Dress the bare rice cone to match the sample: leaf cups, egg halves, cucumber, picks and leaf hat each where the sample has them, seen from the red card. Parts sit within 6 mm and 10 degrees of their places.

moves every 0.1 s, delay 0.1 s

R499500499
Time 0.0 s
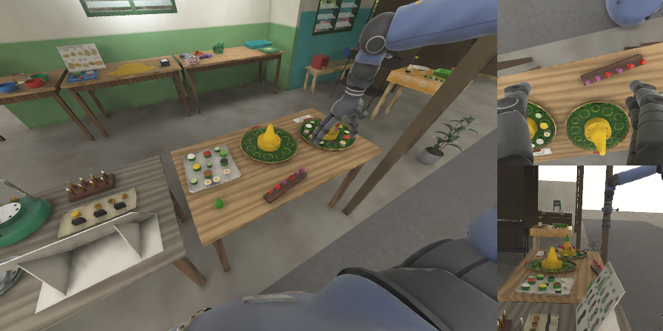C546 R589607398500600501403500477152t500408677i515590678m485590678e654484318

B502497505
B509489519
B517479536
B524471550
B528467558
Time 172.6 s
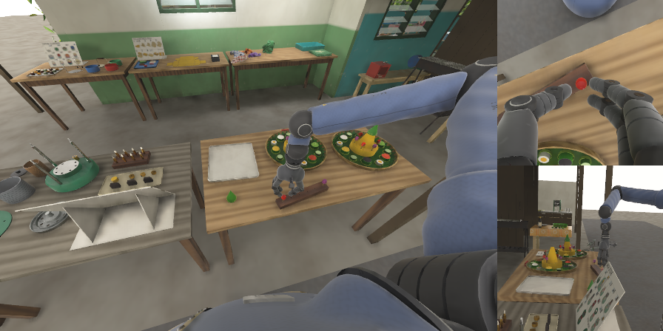C546 R541665367500600500402500520026t500475677i515524679m485524678e641540357

R499518499
R499516499
R499513499t500504500i500495500m500497500
R499509499t500505500i500494500m500495500
R500505499t500505500i500494500
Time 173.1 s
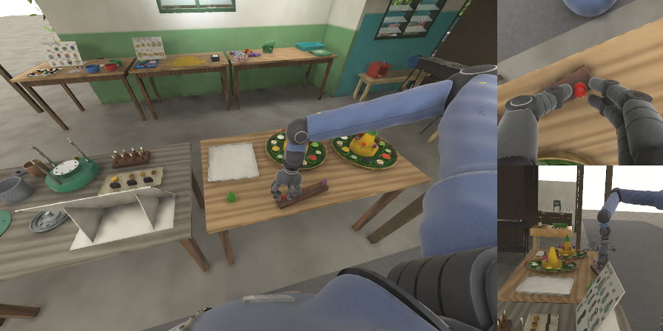C546 R541673367500600500402500520023t500477677i515522679m485522678e639545359

Rt500505500i500494499m500495500
Rt500501500i500494500m500495500
Ri500499500m500495500
Rm500495500
Ri500500499m500495500
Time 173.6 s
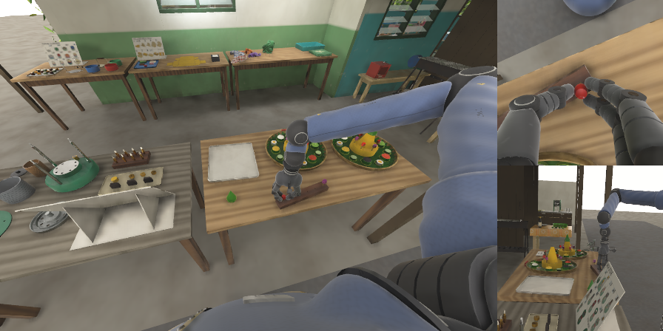C546 R541673367500600500402500520014t500479677i515517679m485515678e640546359

Rt500503499i500496499m500499500
R499501499t500508497i500493498m500497498
Rt500510496i500492497m500495497
R499501499m500494497
hold
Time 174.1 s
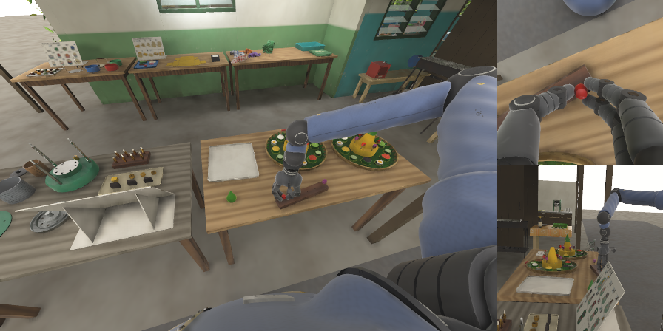C546 R541674367500600500402500520011t500481676i515515678m485514678e639546359

Rt500509497i500493498
hold
R500497499i500492498m500494498e501495499
R500489499t500509497i500492497
R499478499i500491497
R499469500m500493498
R501468505t500510496m500493497
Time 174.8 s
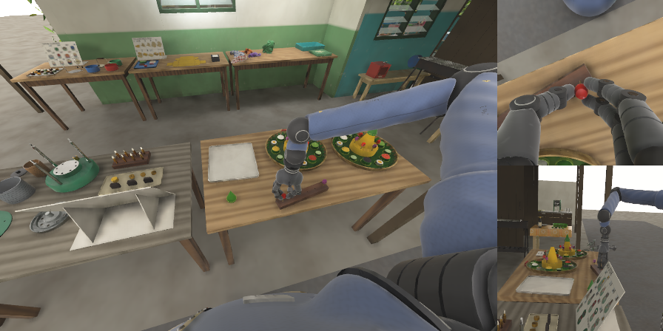C546 R541669367500600500402500520011t500481676i515515678m485514678e640543358

R504474518500501499500t500512496i500490496m500492497e503484495
R507484531500503499500e503488496
R510491542500505500500e503493496
R512495548500505500500t500511496e502497498
R513498550500505499500e498498502
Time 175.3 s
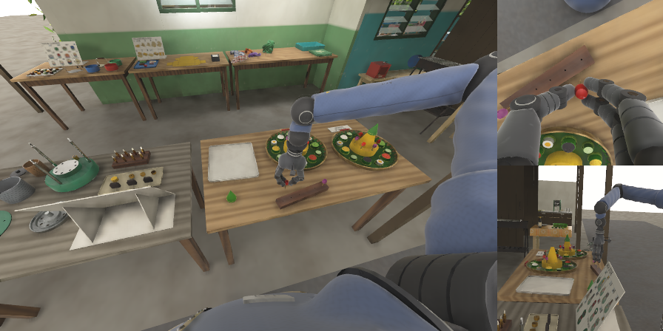C546 R544657380500600500403500524010t500481676i515515678m485513678e643536355

R512500550500505499500e496500504
R512500550501505500500e493500505
R513500550501505500500e492501506
R513500550501506500500e489499508
R513501550501506499500
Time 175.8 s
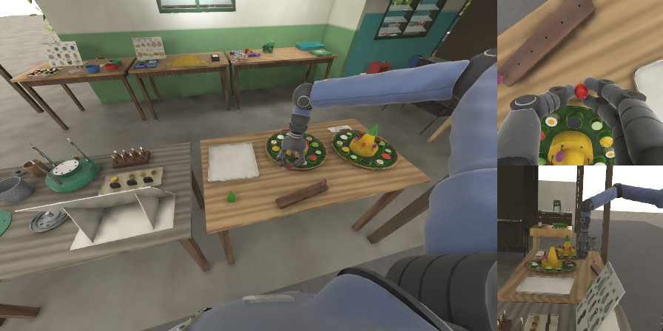C546 R551656407500600499406500533010t500481676i515515678m485513678e640535358

R512500550501505499500
R512500550501505500500
R512500551502505500500e483501512
R513501551502505499500e479500514
R512500551501505499500e477502515
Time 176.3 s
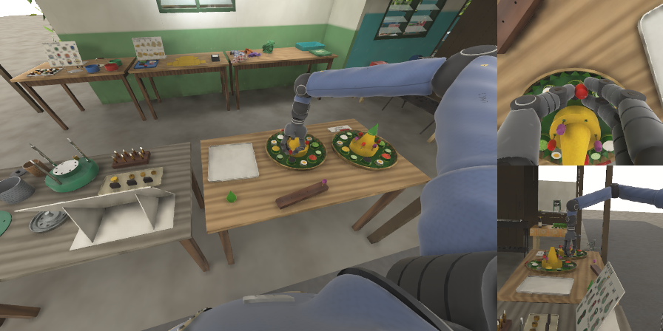C546 R559657434499600499409500542010t500481676i515515678m485513678e632536363

R511500548501505500500e476503515
R510500544502505500500
R509500536502505499500
R506500527501504499500
R503500516501503499500
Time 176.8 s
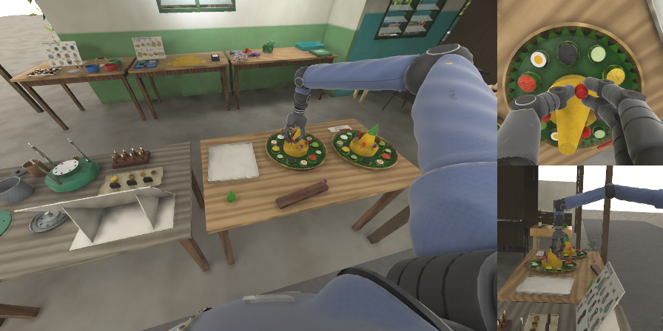C546 R565657459500600499414500551010t500481676i515515678m485513678e619537371

R501500506
hold
hold
hold
hold
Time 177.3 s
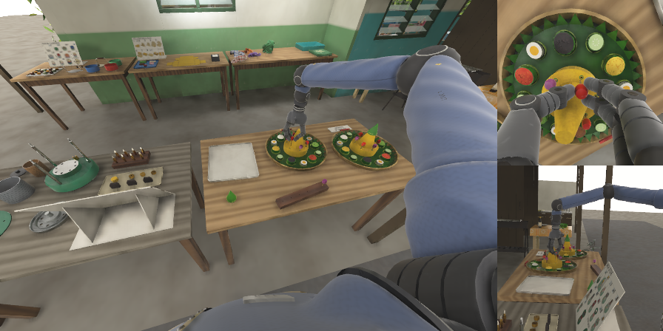C546 R566657463500600500415500553010t500481676i515515678m485513678e616538373

R499499499
hold
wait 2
R497505499
R496510499
R497511499
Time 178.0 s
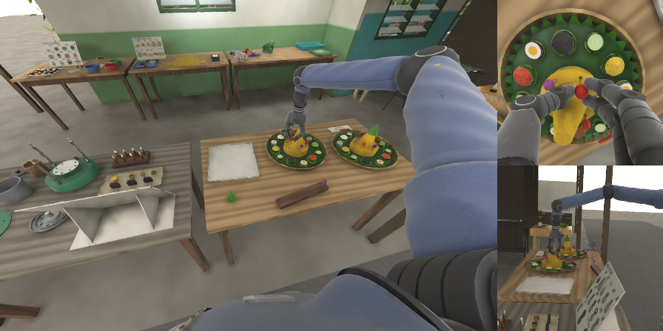C546 R566658463500600500415500553010t500481676i515515678m485513678e616538373

R499507499
R500504498
R500503499
R500503500
R500504500
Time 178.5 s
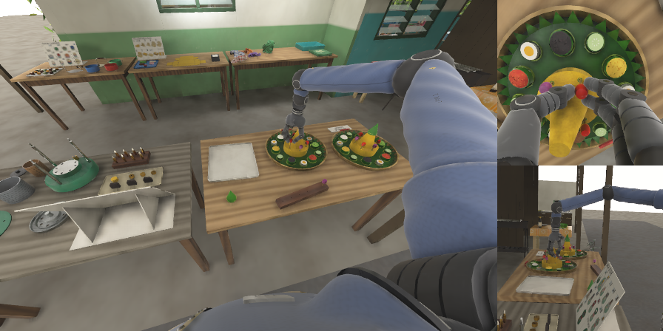C546 R565661463500600500415500553010t500481676i515515678m485513678e615540374

R500504499
R500504499
hold
hold
hold
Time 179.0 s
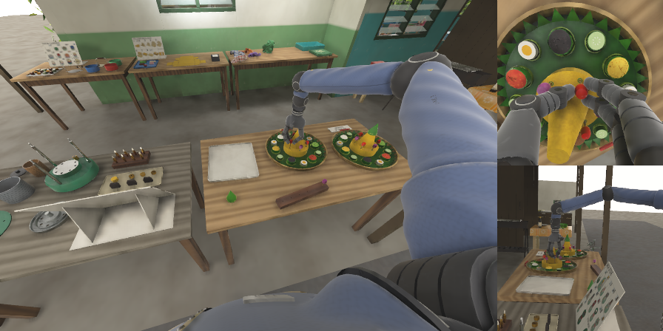C546 R566663464500600500415500553010t500481676i515515678m485513678e615542374

R499503498
R499508498
R500510498e498502501
R500509498t500508497i500492497m500495498
R500506498t500503499i500497499m500498499
R500504498t500499500i500501500m500501500
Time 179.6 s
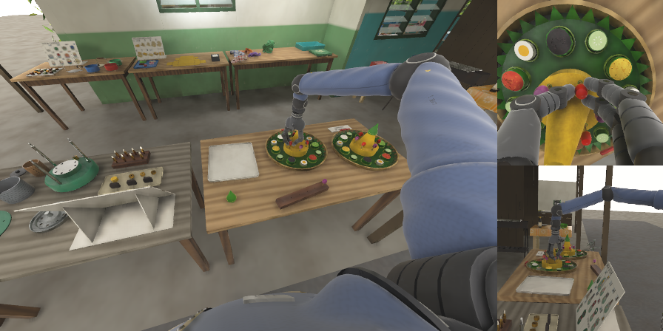C546 R566667463500600500415500553010t500481676i515515678m485513678e614542374

Rt500498500i500502500m500502500
Rt500497500i500503500m500503500
R499500499t500496500i500504500m500504500
Rt500494500i500508500m500509500
Rt500497500i500506500
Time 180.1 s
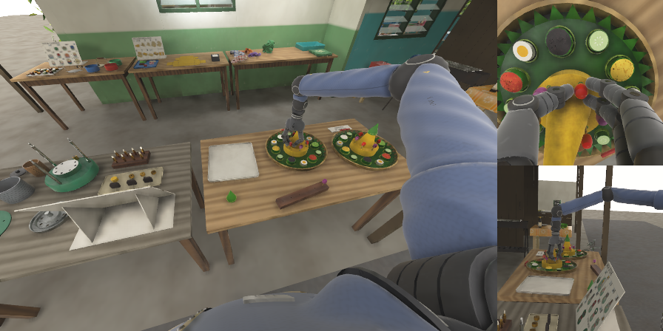C546 R566668463500600500415500553017t500478677i515518678m485516678e614543374

Rt500499500i500503500m500505501
hold
hold
R500498499
R500491499
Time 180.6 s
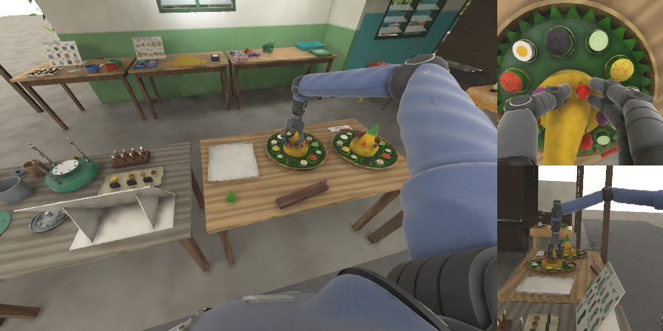C546 R566668463500600500415500553026t500475677i515524678m485524679e614543374

R500480498
R501468494500501500500
R504461488500504500500
R510463475500506500500
R516470463500508500500e537483476
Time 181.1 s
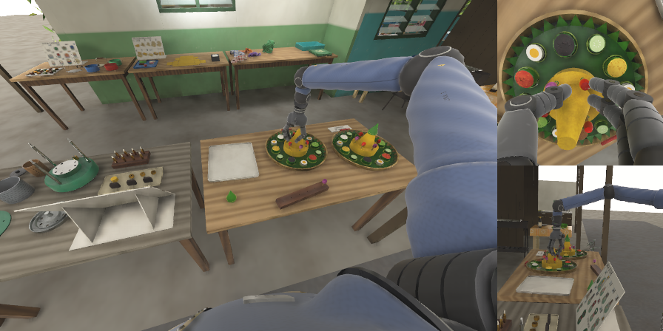C546 R567654460500600501417500556026t500475677i515523678m485524679e623536369

R521480453500509500500e540482472
R522488449499509500500e541485469
R522495447499509500500e541494468
R522499447499509500500e540500467
R523500447499509500500e540505465
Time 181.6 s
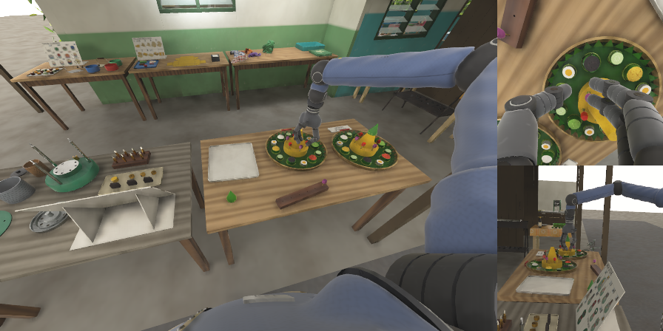C546 R578646435500600502427499569026t500475677i515523678m485524679e646530352

R523501447498509500500e539509464
R523503447498508500500e537509463
R522506448499508500500e535510462
R522511448499509500500
R521518451499509500500
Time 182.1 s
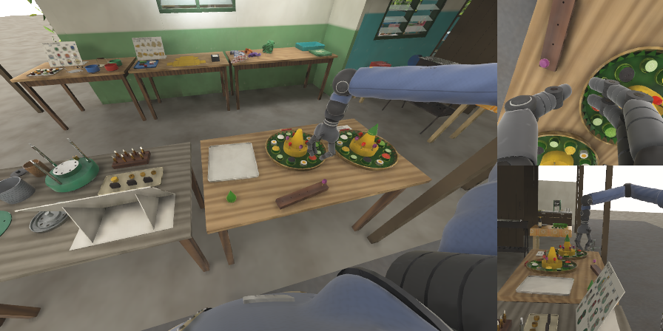C546 R589647411500600501437499578026t500475677i515523678m485524679e662534335

R517527460499509500500
R511532471499508500500
R506528483499507500500
R502521492500505500500
R500512497500503500500
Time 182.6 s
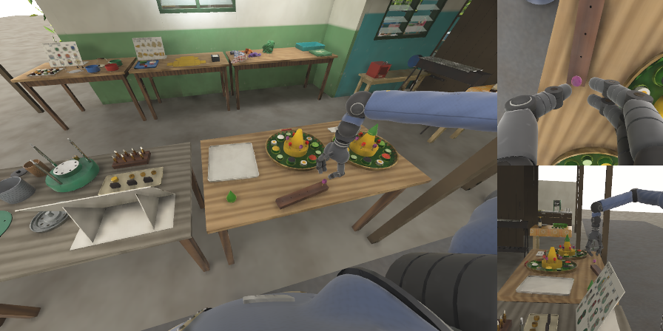C546 R597660393500600500450500587026t500475677i515523678m485523679e672543323

hold
hold
hold
R502505498
R504511497
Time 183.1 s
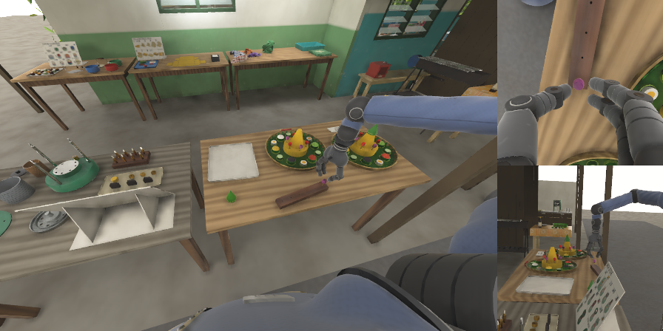C546 R598664392500600500453500588026t500475677i515523678m485523679e672544323

R503516497
R500517498
R499515499
R499512499t500505500i500495500m500494500
R499508498i500494500
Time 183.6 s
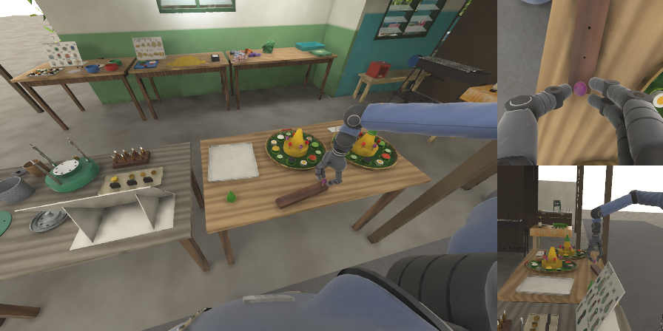C546 R599672392500600500453500588026t500475677i515523678m485523679e672546324

R499504498t500505500i500494500m500493500
R499501499t500505500i500494500m500493500
Rt500505500i500494500m500493500
Rt500501499i500498499m500498499
Rt500505498i500496498m500496498
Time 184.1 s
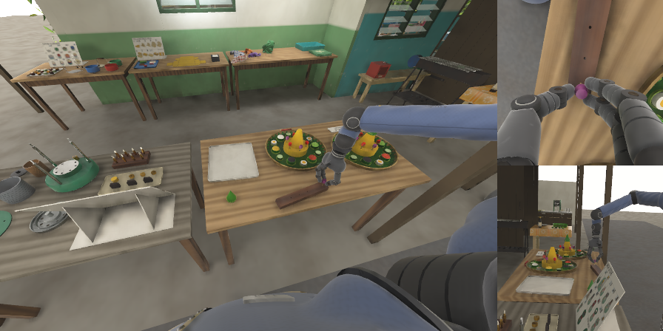C546 R599673392500600500453500588013t500481677i515516679m485515680e672547324

R500499499t500510495i500493496m500493496
R500490499t500513495i500491496m500491496
R499480499
R499470500
R500465504e504489494
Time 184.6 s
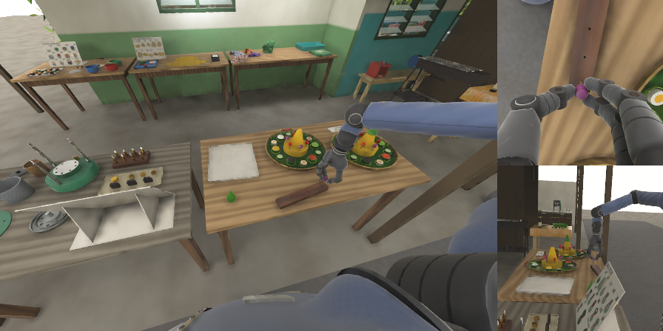C546 R599668392500600500453500588010t500482676i515516678m485514678e672546323

R502471518e495488506
R503482535e488489518
R504491548e482492527
R505494554500500500500e477489531
R505497555
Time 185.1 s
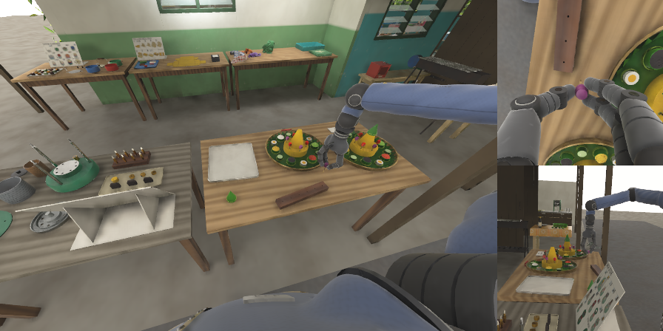C546 R601657411500600499453500588010t500482676i515516678m485514678e666540331

R505498557
R505499557
R505500556e468494534
R504500556
R503499557
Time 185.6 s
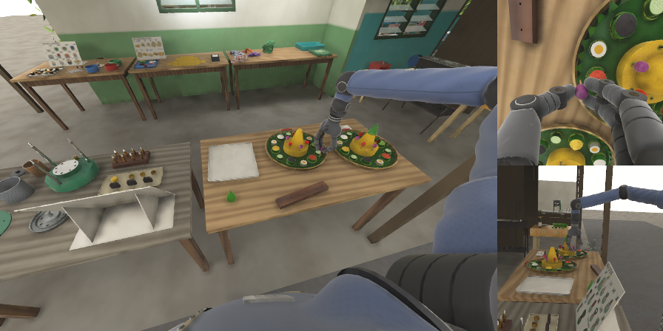C546 R604655438499600499453500588010t500482676i515516678m485514678e653537346

R501500557
R498501557e453504538
R493501556e446503539
R488501553
R479501546
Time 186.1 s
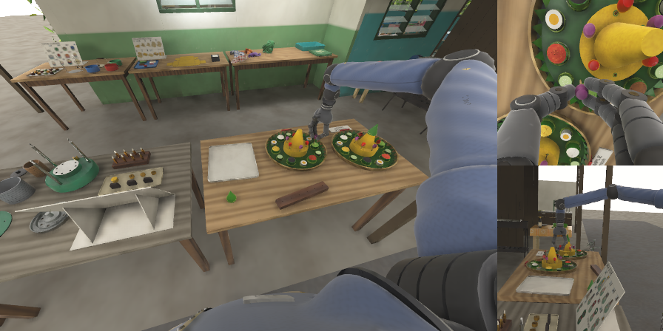C546 R602656472499600499453500588010t500482676i515516678m485514678e623539369

R472501536
R472501522501500499500
R479501511
R489501503
R496500500
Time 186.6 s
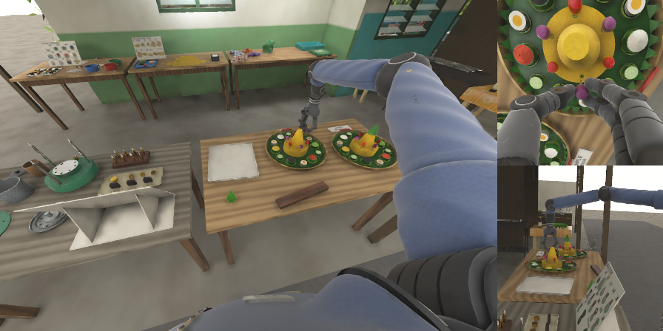C546 R592656483500600499452500588010t500482676i515516678m485514678e606543378

R498500499501500500500
hold
R499501498
R499505498
R498509498
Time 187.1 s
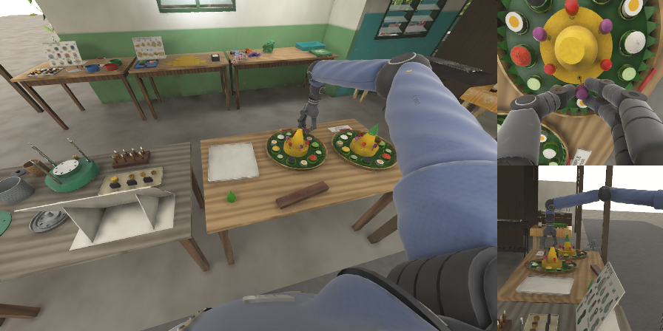C546 R591657483500600500453500588010t500482676i515515678m485514678e606543378

R498510498
R499507498
R499504499
R500503499
R500503499
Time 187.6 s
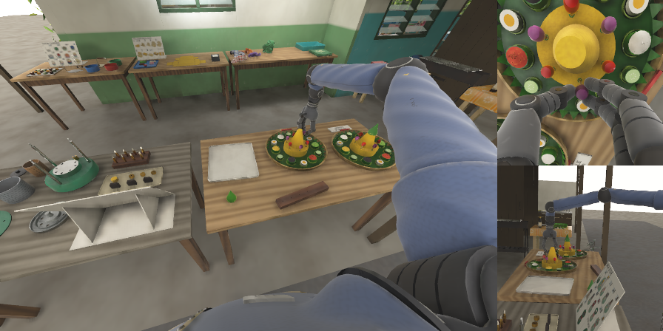C546 R590661483500600500452500588010t500482676i515515678m485514678e606546378

R500503499
R500503499
R500504499
hold
hold
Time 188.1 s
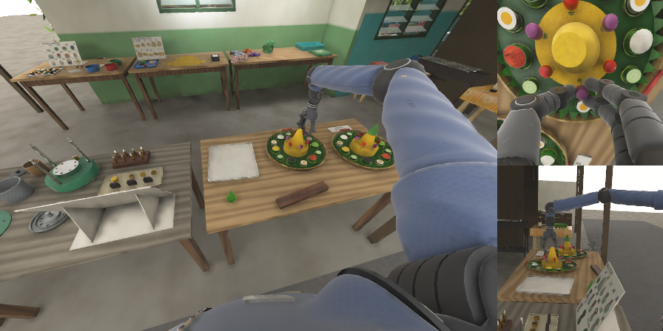C546 R591662484500600500453499588010t500482676i515515677m485514678e606547378

R499495498
R499488498e498492500
R499484498e498489500
R499484498
R499489498
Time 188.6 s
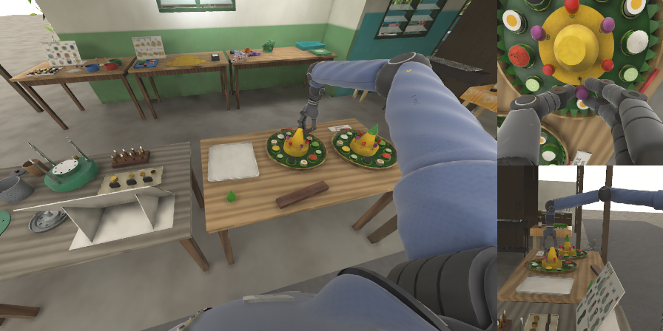C546 R591657483500600500452500588010t500482676i515515677m485514678e606543378

hold
hold
R499506498
R500511497
R500511498
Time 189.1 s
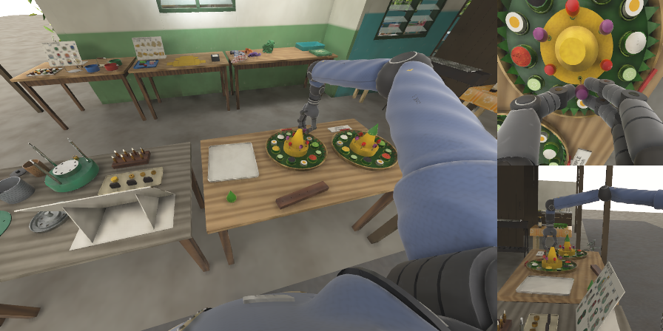C546 R591657483500600500452500588010t500482676i515515677m485514678e606542378

R500507499
R499505499
R500503499
R500503499
R500503499
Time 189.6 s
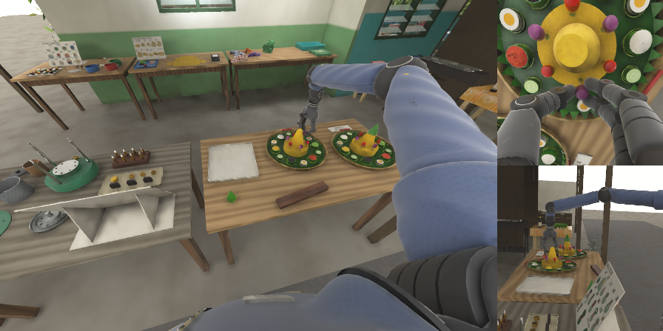C546 R591661483500600500452500588010t500482676i515515677m485514678e606545378

R500503499
R500503499
hold
R499501498
hold
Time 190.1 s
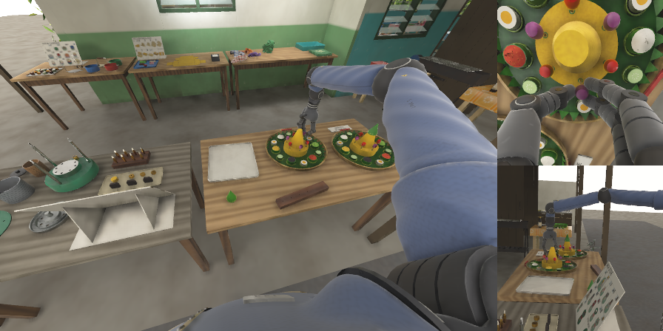C546 R591663483500600500452500588010t500482676i515515677m485514678e606546378

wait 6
R500503498
R500507498
R500510498
R499510498t500509497i500494498m500494498
R499507498t500503499i500498499m500498499
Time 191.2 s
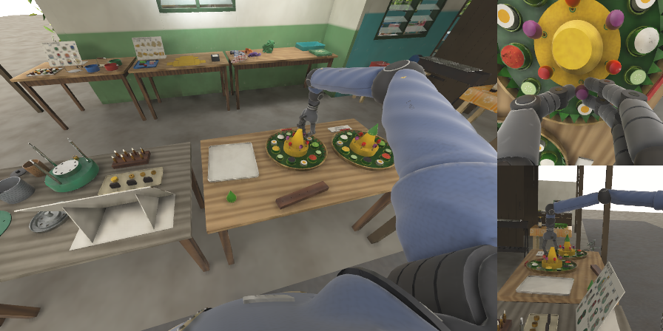C546 R591665483500600500452500588010t500482676i515515677m485514678e606548378

R499503498t500499500i500501500m500501500
Rt500498500i500502500m500502500
R499500499t500497500i500503500m500503500
Rt500496500i500504500m500504500
Rt500495500i500506500m500508500
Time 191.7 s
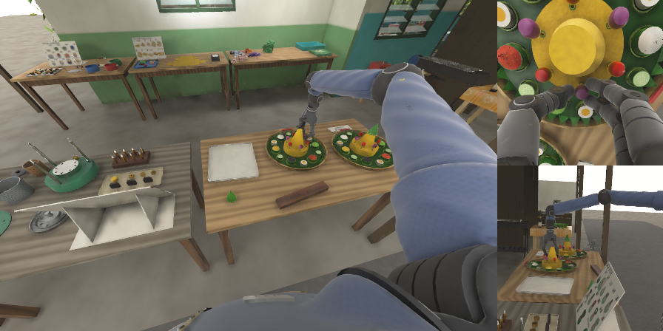C546 R591668483500600500452500588015t500479676i515518678m485516678e606549378

Rt500497500m500506500
Ri500503500
hold
hold
hold
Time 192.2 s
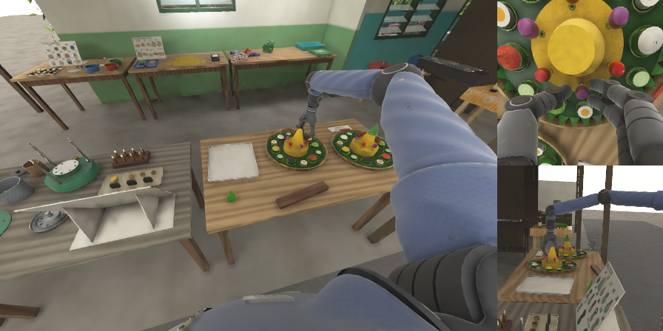C546 R591668483500600500452500588025t500475677i515523678m485523678e606549378

hold
R499498498
R499490498
R499479499t500495500i500504500m500504500
R498463498500499500500t500487500i500513500m500513500
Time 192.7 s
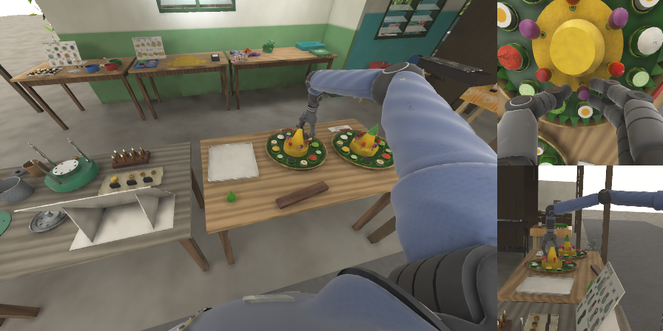C546 R591666482500600500452500588025t500475677i515523678m485523678e606548378

R496453495500498500500t500486500i500514500m500514500e503472497
R490450489500496500500t500490500i500510500m500510500e507466494
R481454481499494500500
R472468472499494500500
R464482465499494500500
